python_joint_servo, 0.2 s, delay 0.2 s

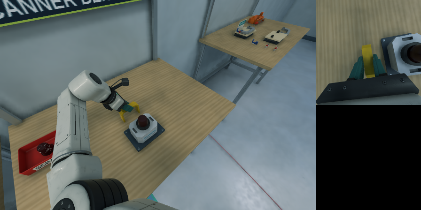R joints -57 65 77 61 -90 -81 -103, 903 127 932, 12 -46 -88, -97 -25 0, 29. Torso joints 478. Base. Head -26 51. Camera 511 161 1393, 57 -28 -78, -45 -90 0
arm.servo_j([-0.987, 1.134, 1.350, 1.059, -1.564, -1.408, -1.805])
arm.gripper.move(0.029)
torso.move(0.478)
base.move(0.000, 0.000, 0.000)
head.move(-0.462, 0.887)

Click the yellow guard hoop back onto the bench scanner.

arm.servo_j([-0.988, 1.145, 1.342, 1.070, -1.568, -1.420, -1.818])
arm.gripper.move(0.000)
head.move(-0.463, 0.886)
